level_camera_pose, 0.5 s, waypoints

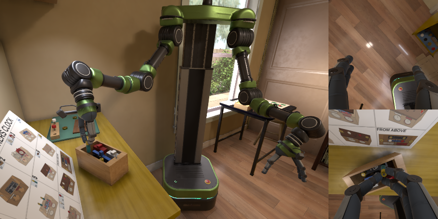R -265 306 497, -4 100 -2, -67 -2 74, 0, tips 0 -10 145, 12 12 146, -12 2 144. L 547 492 554, -5 97 -22, -97 0 24, 126, tips 0 75 145, 12 -74 147, -12 -74 147. Base. Camera 1258, 1 34 94, 100 -3 0
R434577374496600498433498574000t500500500i500500500m500500500 L637623388495597478403500524126t500500500i500500500m500500500 B500500500

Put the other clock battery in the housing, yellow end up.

R434579374498600501433498574000t500506498i500489496m500500499 L637623388494597477403500524126
